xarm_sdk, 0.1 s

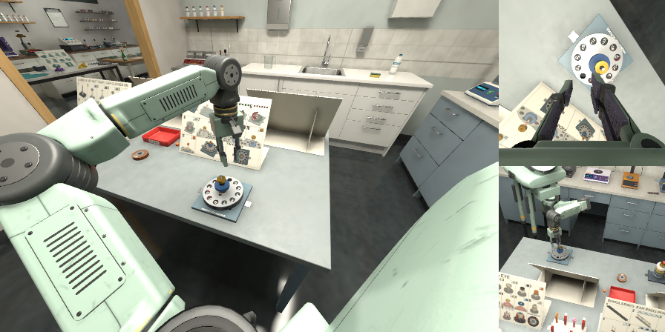R 623 -242 162, 0 0 -100, 16 99 0, 32. Base. Head -34 40. Camera 226 -48 492, 63 -43 -64, -56 -83 0
arm.set_servo_cartesian([622.7, -242.3, 162.5, 179.8, -0.1, 171.0])
arm.set_gripper_position(225)
base.move(0.0, 0.0, 0.0)
head.move(-34.4, 40.1)

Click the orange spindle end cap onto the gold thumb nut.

arm.set_servo_cartesian([628.9, -263.5, 152.5, 180.1, 0.3, 189.0])
base.move(0.0, 0.1, 0.0)
